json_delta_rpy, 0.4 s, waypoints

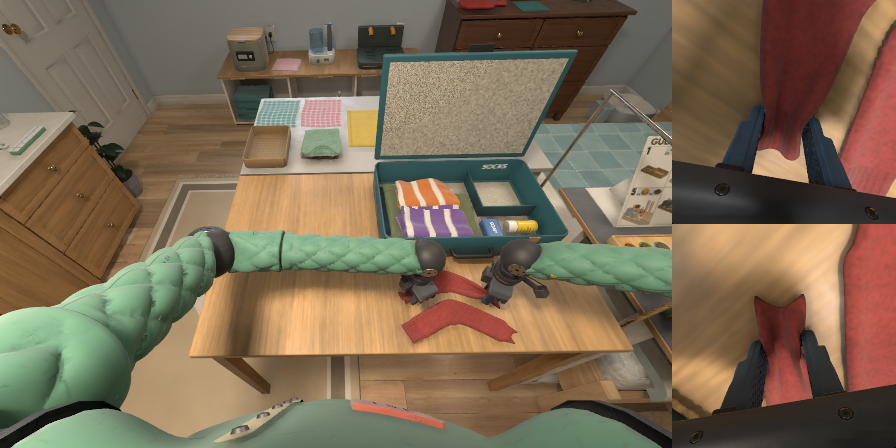R 486 -457 814, 0 0 -100, -90 44 0, 32. L 489 -234 813, 0 0 -100, -91 -41 0, 35. Base. Head 0 52. Camera 126 -30 1621, 61 1 -79, 0 -100 -2

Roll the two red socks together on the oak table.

{"right": {"position": {"x": -0.6, "y": -0.6, "z": 0.0}, "rotation": {"roll": -0.1, "pitch": 0.2, "yaw": -0.6}, "grip": 0.23}, "left": {"position": {"x": 0.2, "y": 0.4, "z": 0.7}, "rotation": {"roll": 0.3, "pitch": 0.0, "yaw": 0.1}, "grip": 0.27}, "base": {"forward": -0.1, "left": 0.0, "turn_left": 0.0}}
